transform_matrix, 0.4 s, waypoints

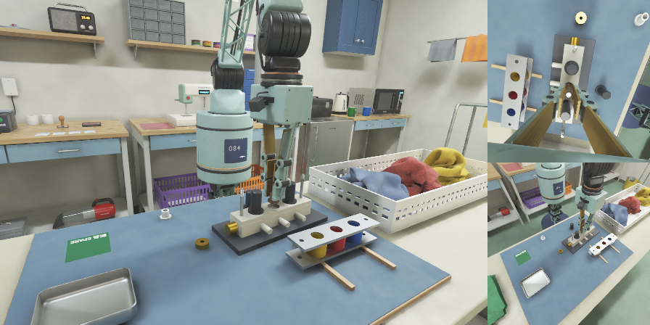R 757 -224 112, 0 0 -100, -100 -9 0, 18. Base. Camera 1240 -587 354, -83 47 -29, 49 87 3
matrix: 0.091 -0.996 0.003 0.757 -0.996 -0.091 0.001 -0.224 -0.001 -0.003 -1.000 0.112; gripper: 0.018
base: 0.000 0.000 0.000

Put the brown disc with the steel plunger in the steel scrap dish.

matrix: 0.091 -0.996 -0.003 0.759 -0.996 -0.091 0.003 -0.231 -0.004 0.002 -1.000 0.169; gripper: 0.014
